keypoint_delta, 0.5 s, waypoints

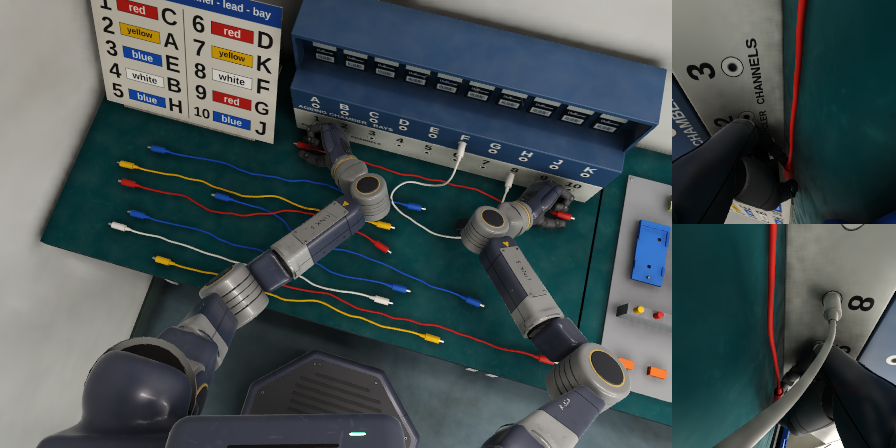R 443 1137 350, 79 57 -21, 28 -4 96, 7, tips 14 31 124, 16 62 126, 7 43 74, -10 40 66, -21 39 59. L -74 1137 501, -79 57 23, -26 4 -97, 7, tips 14 -31 125, 16 -63 126, 7 -44 74, -10 -40 66, -22 -39 59. Base. Camera 1148, -1 96 28, 100 1 0

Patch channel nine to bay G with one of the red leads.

R499504500504497507500498494t501506499i501491499l501499499 L500504500501498508498499493t502491499i501512499m500500500r500500500l500500500 B500500500
